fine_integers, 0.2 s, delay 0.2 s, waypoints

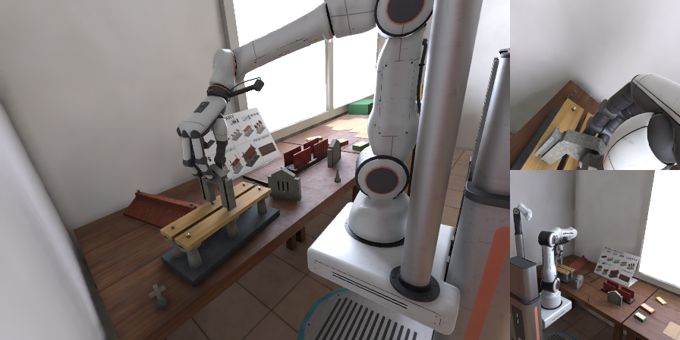R 406 268 1021, 0 4 -100, -1 100 4, 14, tips 21 48 176, 33 83 179, 8 83 178, -14 61 79, -31 59 72. Base. Camera -101 631 1255, 64 -67 -38, -75 -65 -13
40646,26823,102064,136,-31367,-661,1387,2143,4816,17640,3349,8316,17855,834,8349,17800,-1397,6134,7922,-3109,5938,7209,0,0,0

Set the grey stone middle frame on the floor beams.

40653,26810,101374,185,-31350,-668,57,2603,7904,16449,3053,6637,17246,767,6866,17094,-1415,6172,7889,-3053,5935,7213,-16,15,-1
